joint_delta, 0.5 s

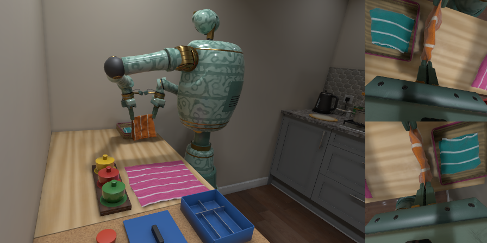R joints 45 -4 -79 98 76 -117 65, 290 132 163, 10 19 -98, 90 -44 1, 3. L joints 71 62 -96 114 104 -78 -42, 348 255 161, -10 -19 -98, -90 44 1, 2. Torso joints 450. Base. Camera -599 1127 537, 53 -80 -28, -81 -58 10

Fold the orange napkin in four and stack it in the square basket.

R511530523468487541423502 L495436512426496511490498 B500500500
